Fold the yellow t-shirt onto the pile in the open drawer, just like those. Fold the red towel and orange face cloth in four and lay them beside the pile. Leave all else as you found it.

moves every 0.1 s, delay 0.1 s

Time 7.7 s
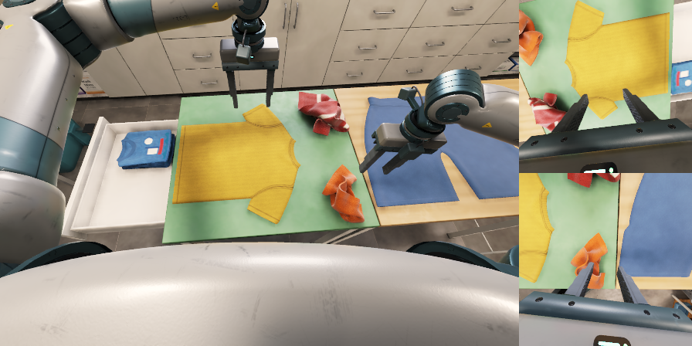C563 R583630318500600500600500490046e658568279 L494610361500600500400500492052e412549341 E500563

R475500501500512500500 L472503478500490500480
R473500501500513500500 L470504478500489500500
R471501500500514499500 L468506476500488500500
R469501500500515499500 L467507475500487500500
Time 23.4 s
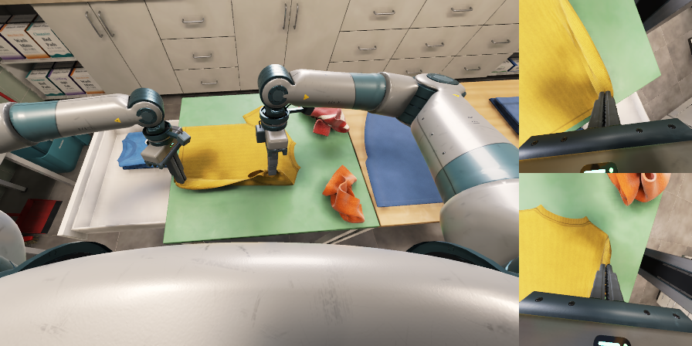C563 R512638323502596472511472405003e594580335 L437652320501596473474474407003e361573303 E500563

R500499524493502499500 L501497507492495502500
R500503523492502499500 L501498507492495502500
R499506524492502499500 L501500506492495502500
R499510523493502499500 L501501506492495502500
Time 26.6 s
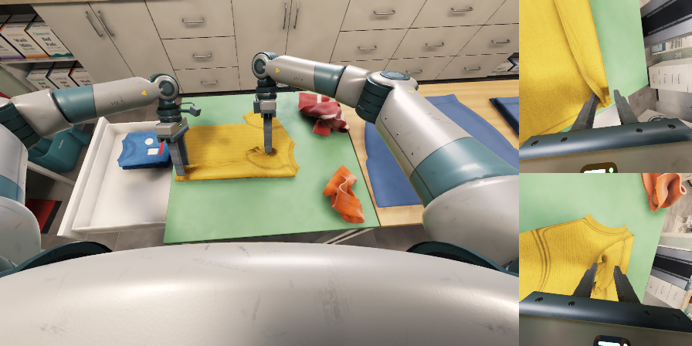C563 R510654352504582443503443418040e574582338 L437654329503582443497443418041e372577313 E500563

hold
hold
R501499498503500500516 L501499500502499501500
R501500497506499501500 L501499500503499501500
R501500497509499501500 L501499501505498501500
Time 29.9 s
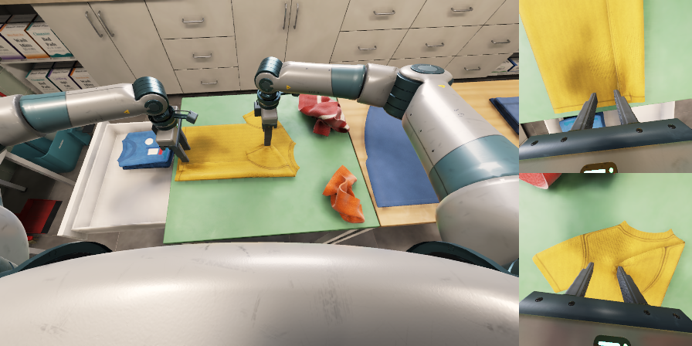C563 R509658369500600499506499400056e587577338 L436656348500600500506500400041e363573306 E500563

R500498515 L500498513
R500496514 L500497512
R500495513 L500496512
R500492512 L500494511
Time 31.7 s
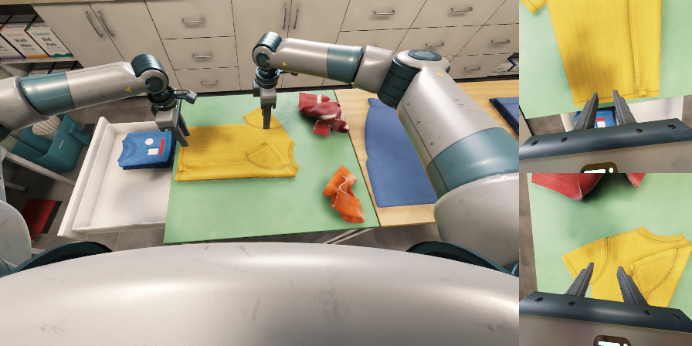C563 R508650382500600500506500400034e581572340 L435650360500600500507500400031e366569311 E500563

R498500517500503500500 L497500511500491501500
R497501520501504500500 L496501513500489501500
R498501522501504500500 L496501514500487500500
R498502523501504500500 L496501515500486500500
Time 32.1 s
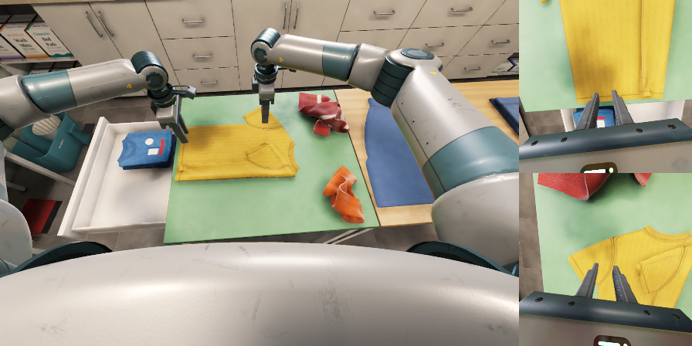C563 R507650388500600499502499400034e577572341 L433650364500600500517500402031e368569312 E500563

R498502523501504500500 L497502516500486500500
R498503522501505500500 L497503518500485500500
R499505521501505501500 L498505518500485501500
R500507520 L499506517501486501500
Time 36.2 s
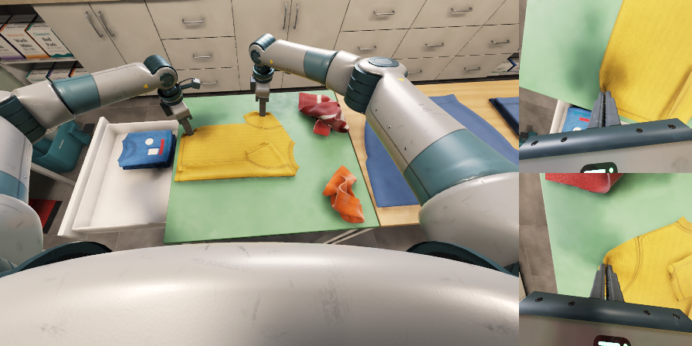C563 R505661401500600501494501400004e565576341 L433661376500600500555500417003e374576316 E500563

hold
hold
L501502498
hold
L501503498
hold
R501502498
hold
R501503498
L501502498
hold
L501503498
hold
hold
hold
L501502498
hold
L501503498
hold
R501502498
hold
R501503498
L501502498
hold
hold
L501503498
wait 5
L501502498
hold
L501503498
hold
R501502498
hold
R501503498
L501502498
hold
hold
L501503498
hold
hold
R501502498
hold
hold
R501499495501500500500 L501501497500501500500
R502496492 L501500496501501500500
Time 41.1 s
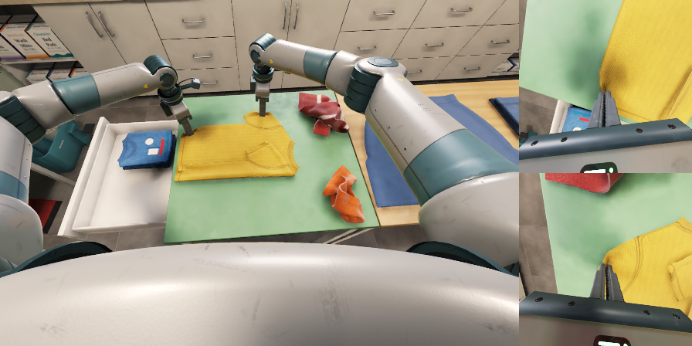C563 R505661401500600500494500400004e565576341 L433661376500600500555500417003e374576316 E500563

R502492489502500500500 L501498495502502501500
R502488488503500500500 L501496494503502501500
R502484486504499501500 L501494494504503501500
R502482484504499501500 L501493494504503500500
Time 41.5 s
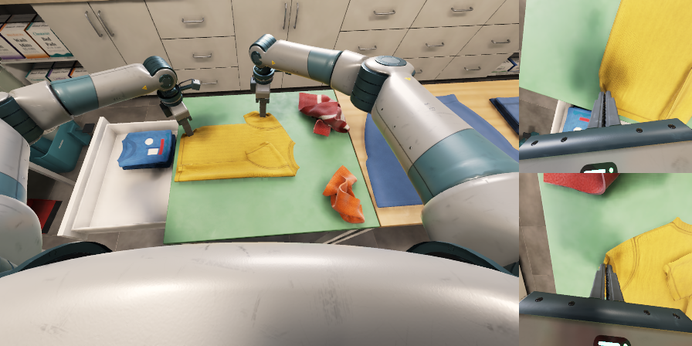C563 R505658397500600503495503400004e571575341 L433660374499600502554502416003e373575314 E500563

R502480483504499501500 L501491494504503500500
R502479482505499500500 L502491494505504501500
R502478480505499500500 L501490493506504501500
R503477478506499500500 L501490493506504501500
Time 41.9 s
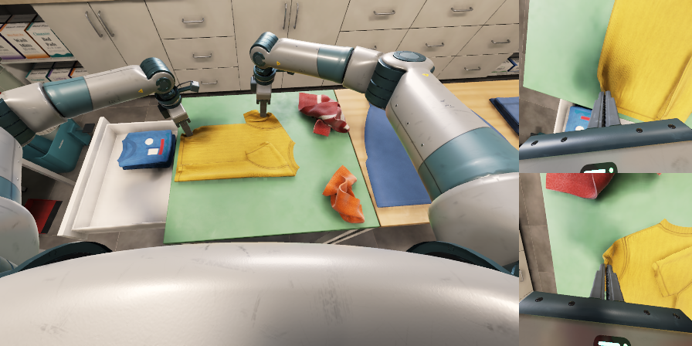C563 R506652392499600509496509400004e578572341 L433658373499600508550507414003e370574312 E500563

R503477476506499500500 L501489492506504501500
R502477475506499500500 L502489492507505501500
R502478475506499501500 L501490492507505501500
R502480474507499501500 L501491492508505502500
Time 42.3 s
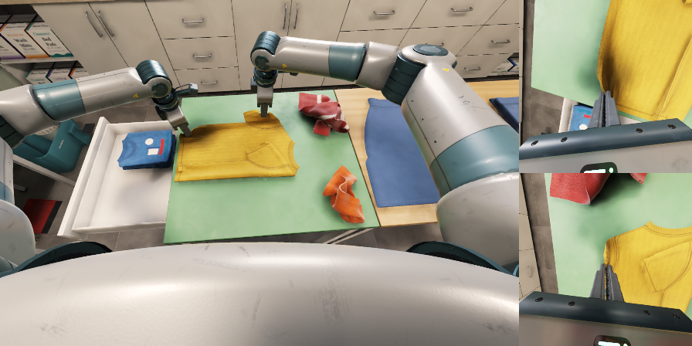C563 R506645385499599516497516401004e585568340 L433654370499599515546514412003e367573309 E500563

R503482473507499500500 L501492492508505502500
R503484472508498500500 L501493491508506502500
R503487472508498500500 L501494491508506502500
R502490472508498500500 L501495490508506502500
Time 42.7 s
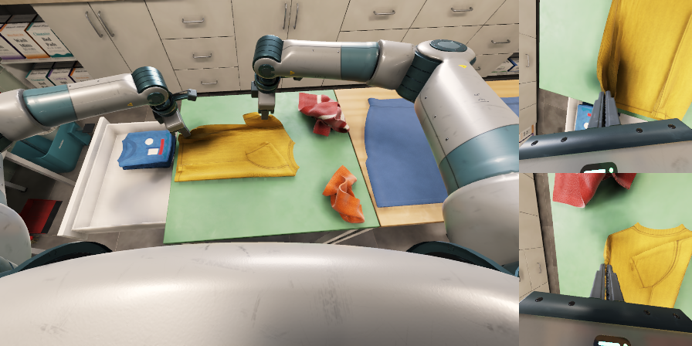C563 R507639376498597525498525403004e591566339 L433652368498597524540523411003e363573306 E500563

R502495471507499500500 L501496490508506502500
R502498471507499500500 L501497491508506502500
R503502471508499500500 L502499491508506503500
R503505472508499500500 L502500491508505503500
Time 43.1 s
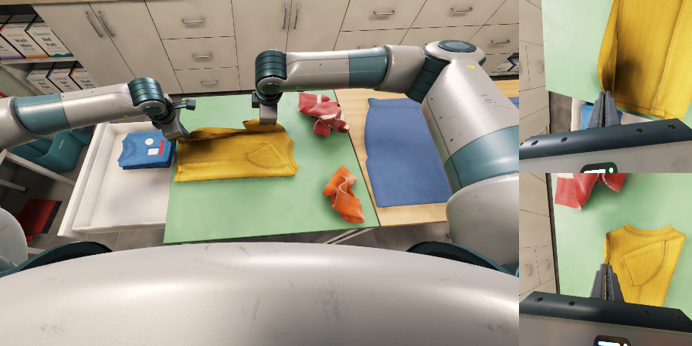C563 R507637367498594533500533406004e593567338 L433651365498594533533532411003e361573303 E500563

R503509472508499500500 L502502491508505503500
R502511473507499500500 L501502491508505503500
R502513473507499500500 L501503492507505503500
R502515474507499500500 L501503492507505503500
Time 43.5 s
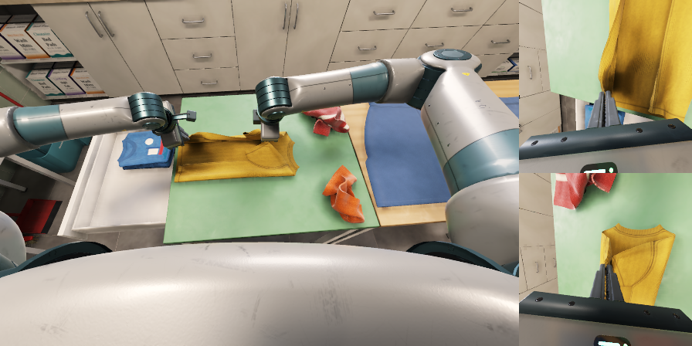C563 R508640358497591542501542409004e594572337 L434652363497591541527541413003e359575300 E500563

R502516476507499500500 L501505492507504503500
R503518477506499500500 L501505492507504503500
R502517478506499500500 L501505493506504502500
R502517479506499499500 L501505493506504502500
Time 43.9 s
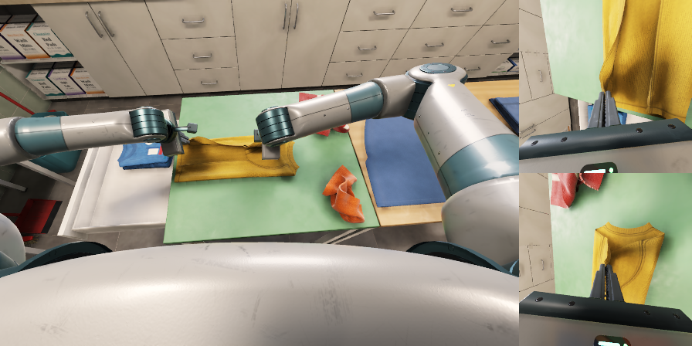C563 R508646351497587549502549413004e593579336 L434654360496587548521548415003e359578298 E500563

R502516481505499499500 L502504494505503502500
R502515483505499499500 L502504494505503502500
R502513485504499500500 L502504495504503502500
R502512486504499500500 L501503495504502502500
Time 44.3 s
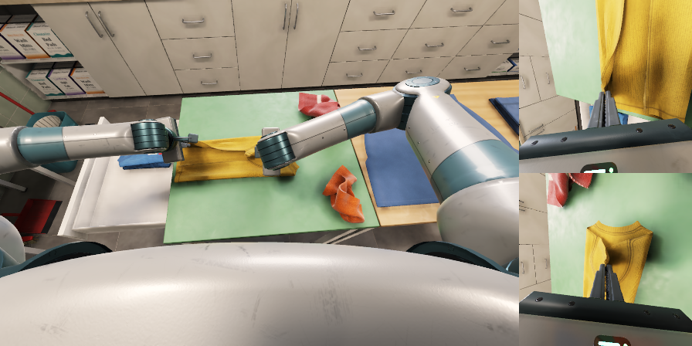C563 R509651345497584554503554416004e590585334 L434656359497584553517553417003e358580296 E500563

R501510488 L501502496504502502500
R501509490503500500500 L501502496
R501505493 L501501497502501501500
hold
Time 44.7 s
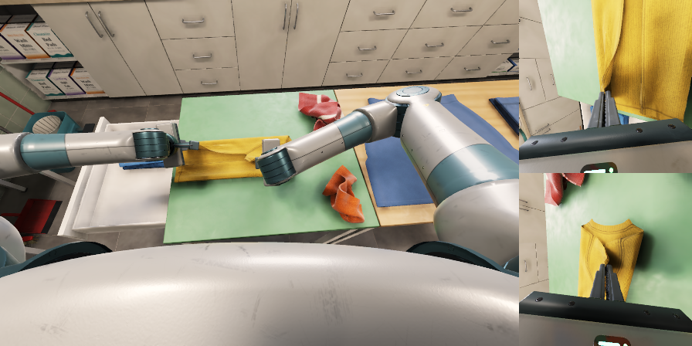C563 R509655341497582557504557418004e589589333 L434657358496582557514557419003e358581295 E500563

R501500498
hold
hold
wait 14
R501498499500500500512 L501498499500500500513
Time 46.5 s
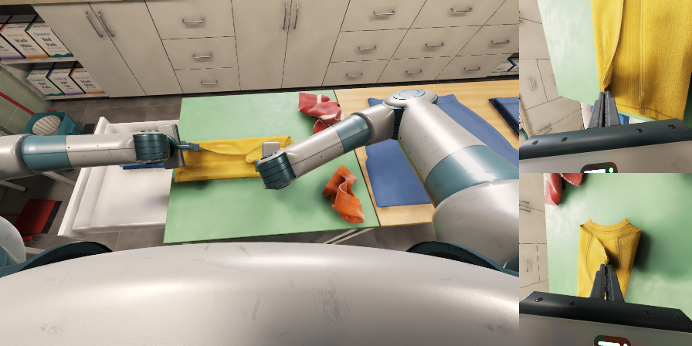C563 R509655341497582557504557418004e589589333 L434657358496582557514557419003e358581295 E500563

R501496499500500500524 L501497499500500500525
R501495499 L501495499
R501495499500500500512 L500495499500500501512
R501495499 L500494499
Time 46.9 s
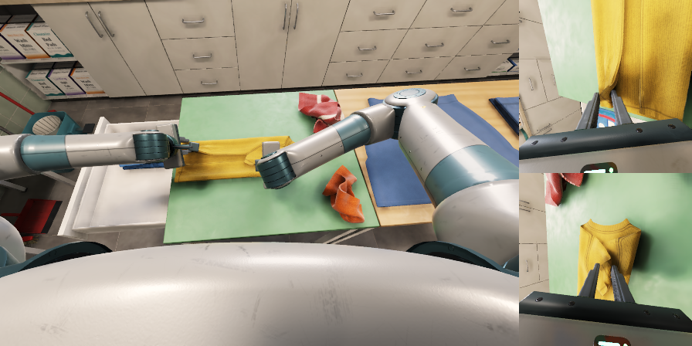C563 R509654341497582557504557418039e589589333 L434656357496582557514557419039e358581295 E500563

R501495500500500500506e501494503 L501495499
R501495500e499490505 L501495499e500495503
R501495499500500501504e497488505 L501496499
Re498490504 L501496499
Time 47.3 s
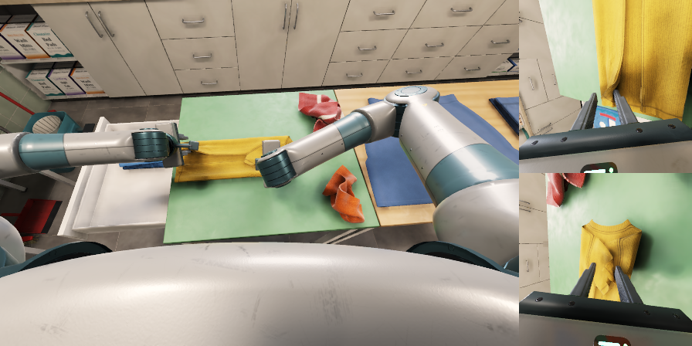C563 R509653341497582557504557418050e589586334 L434655357496582557514557419040e358580296 E500563

R501497498500500500506
R501499499497500500500 L501497499499501500500
R501500499494499499500 L501497498497502500500
R500501500490499500500 L501498498494502500500
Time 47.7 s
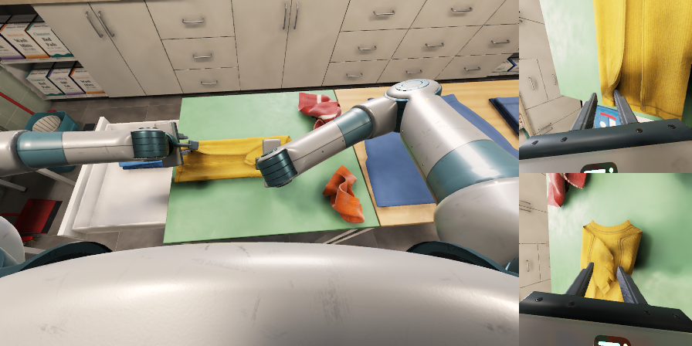C563 R509652341497583556504556417056e589584335 L434654357496582556513556418040e358579296 E500563

R501501500487499499500 L501499497492503501500
R501501501485500499500 L501500496491503501500
R501501502485500499500 L501499495491503501500
R500501502484500499500 L501499495491503501500
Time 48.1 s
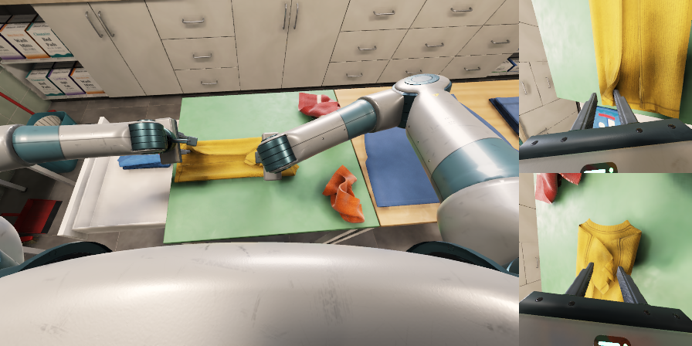C563 R509653341498590543505543410056e591580336 L434654357497587549510549414040e358576297 E500563

R500501501484499499500 L501499494491503501500
R500500500484499500500 L501500494491503501500
R501500499485500500500 L501500493491503501500
R501502497486500500500 L502500492490502500500
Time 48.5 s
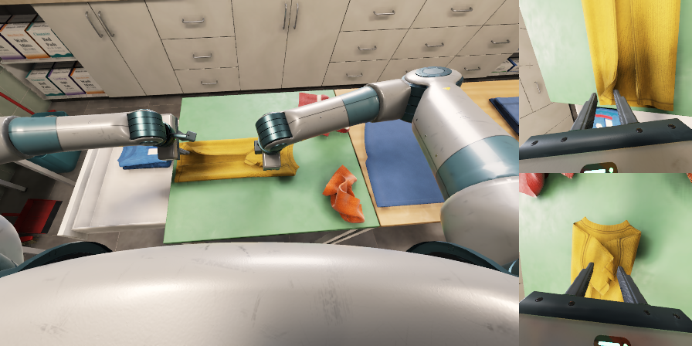C563 R509654342498596526506526404056e593577336 L434654355498592540507540409040e358574299 E500563

R501503496487500499500 L502500491489501500500
R501504495487500499500 L502501489487500500500
R501505495487500499500 L501502488487500500500
R501504495488500500500 L501502488487500499500
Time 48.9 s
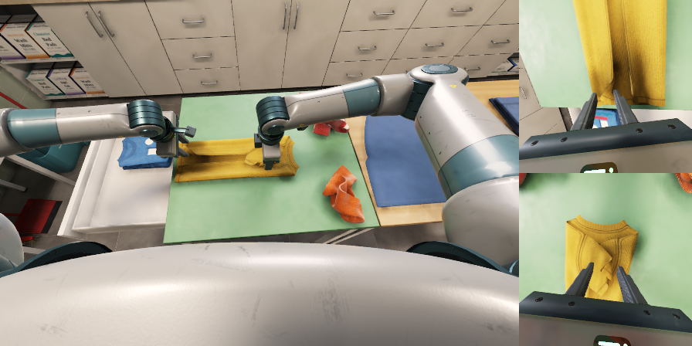C563 R509655341499599511506511401056e593576336 L434655352498596528505528404040e359572301 E500563

R501503494490500500500 L501501488488500499500
R501501492 L502501488489500499500
R501500490 L502500489491500500500
R502500487 L502500489492500500500
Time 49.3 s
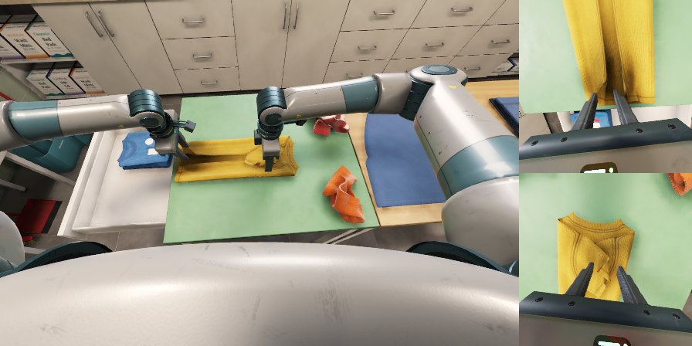C563 R509656339500600500506500400056e593577336 L434656348499599514506515401040e360571303 E500563

R502500484 L502499489492500500500e503496506
R503500482 L501499489492500499500e503496505
R502499481 L501499488492500499500
R502499481 L501500488494500500500
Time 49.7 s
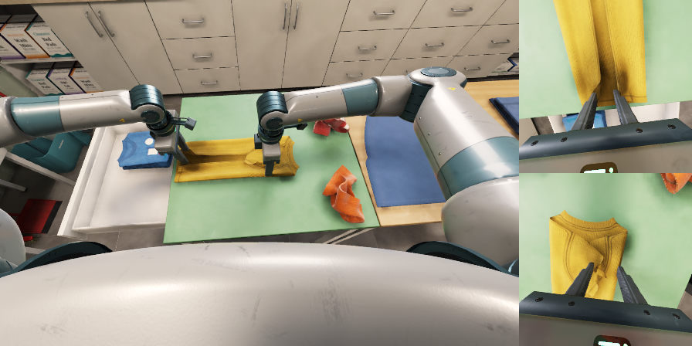C563 R509656334500600500506500400056e594578335 L435656345500600505506506400040e361570304 E500563

R501499482 L501500488495500500500
R502499482e499500500 L501499487
R502499482 L501499487
R502499482 L501498486
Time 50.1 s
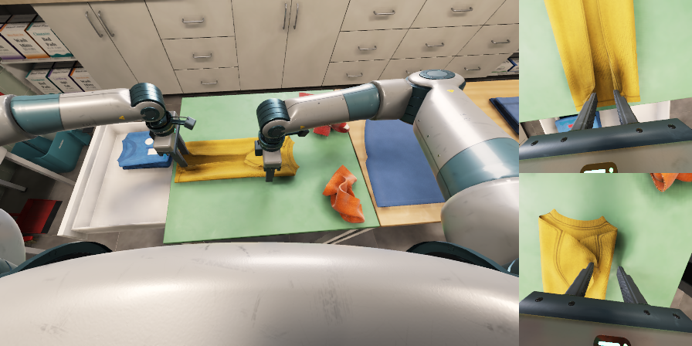C563 R510656328500600500506500400056e594579335 L435656341500600500506500400040e361570304 E500563

R501498482 L502498486
R501498483 L502498487
R502498484 L502498488
R503497486 L502498490
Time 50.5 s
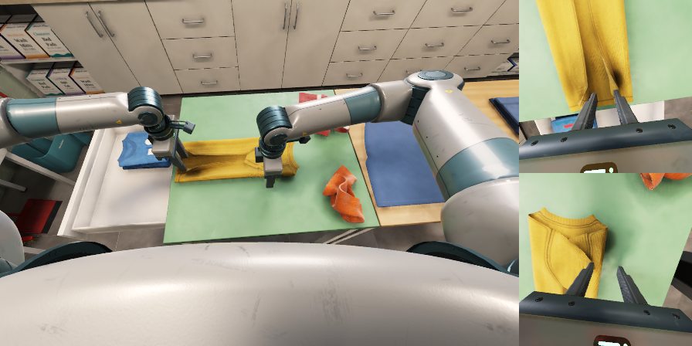C563 R510656323500600500506500400056e594580335 L435656337500600500506500400040e360570303 E500563

R503496487 L503496491
R503493489 L505493492
R504491490 L507489493
R505487491 L509485494
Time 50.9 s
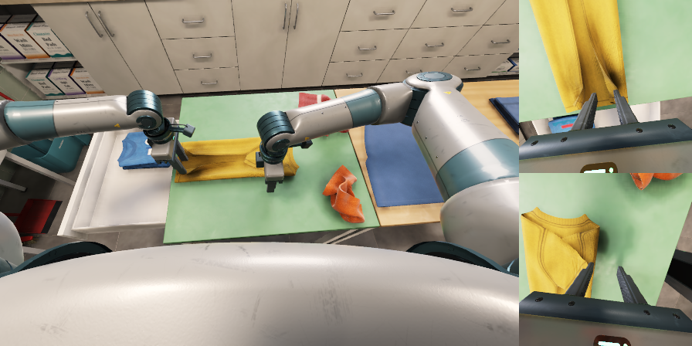C563 R511654319500600500506500400056e594580335 L436654335500600500506500400040e359570302 E500563

R506485491 L510482495
R506483492 L511480495
R506483493 L511480496
R505487496 L509485497
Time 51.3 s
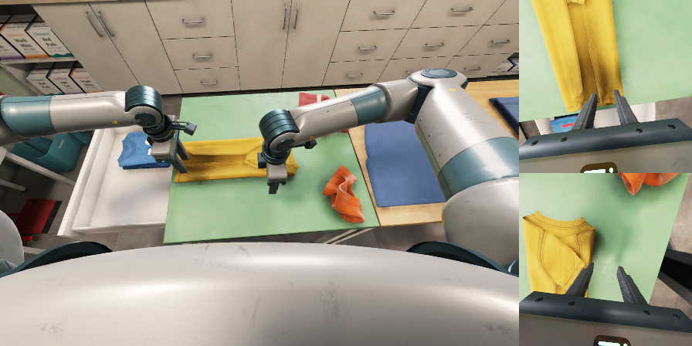C563 R512650317500600500506500400056e595577335 L439649333500600500506500400040e360568304 E500563

hold
hold
hold
hold
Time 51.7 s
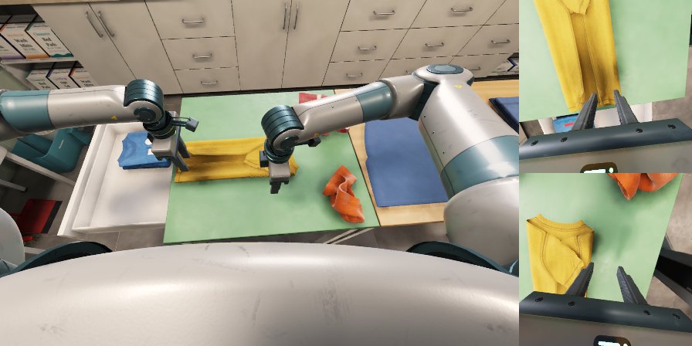C563 R513647316500600500506500400056e596576335 L440646333500600500506500400040e361568305 E500563

hold
L499499506500500500460
L497499513
L496499519
L495499521e503495505
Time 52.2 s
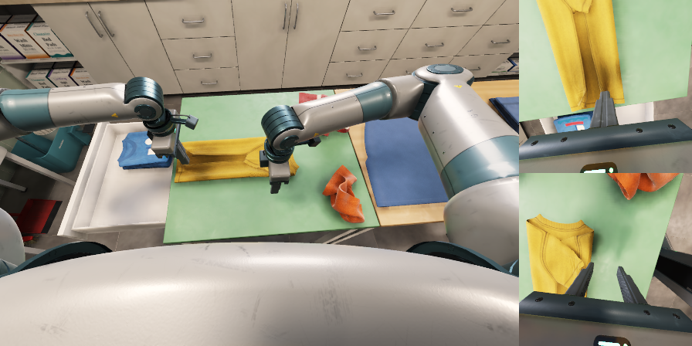C563 R513647316500600500506500400056e595576336 L439646336500600500506500400000e361567306 E500563

L495499522
L495499523
L496500522
L495501522
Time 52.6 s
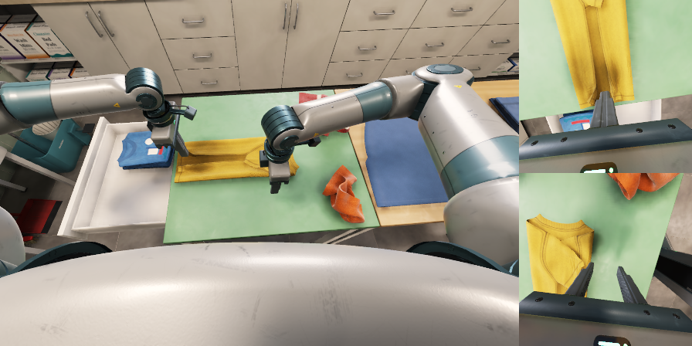C563 R513647316500600500506500400056e595576335 L438646344500600499506499400000e362566307 E500563

L495501522
L495501522
L495501521
L495502521
